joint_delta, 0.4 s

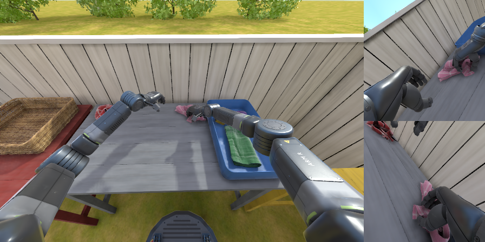R joints 75 14 -97 43 100 -19 -15, 700 -62 801, 20 14 -97, 79 56 24, 30, tips 15 24 125, 21 69 125, 4 69 125, -13 70 122, -28 73 109. L joints 57 30 -48 82 42 -47 15, 666 127 932, 34 -15 -93, -84 39 -37, 40, tips 15 -19 124, 21 -74 126, 4 -74 126, -12 -75 122, -27 -77 109. Torso joints 290. Base. Head 0 43. Camera 98 1 1383, 70 0 -71, 0 -100 0

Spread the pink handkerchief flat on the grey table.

R496498504495502500493486t500507500i500492500m500492500r500492500l500492500 L500500500499500500499499t500500500i500500500m500500500r500500500l500500500 B500500500
